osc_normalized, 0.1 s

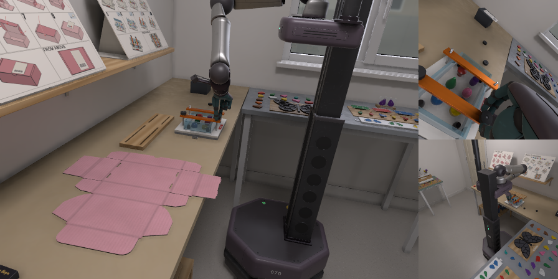R 359 109 864, 0 0 -100, -3 -100 0, 19, tips 14 29 124, 24 61 125, 6 64 125, -10 40 59, -21 40 54. Base. Camera 188 1274 1294, 15 -90 -42, -98 -20 7

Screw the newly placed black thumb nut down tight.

[0.000, 0.000, 0.000, -0.004, -0.003, -0.327, 0.92, 0.000, 0.000, 0.000, 0.000, 0.000, 0.000, 0.000, 0.000, 0.000, 0.000, 0.000, 0.000, -0.002, 0.006, -0.008, 0.000, 0.000, 0.000]
